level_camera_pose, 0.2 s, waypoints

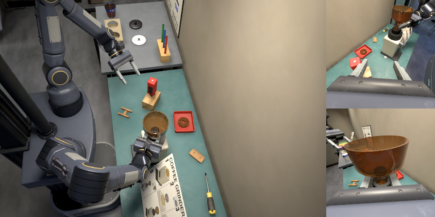R 18 1013 492, 31 26 92, 95 1 -32, 40. L -103 986 769, 55 57 -61, -74 0 -67, 74. Base. Camera 1281, 5 85 52, 100 -5 0
R505753373531526592595501468040 L474746442555557439426500433074 B500500500

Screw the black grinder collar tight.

R504755373531526592595501468036
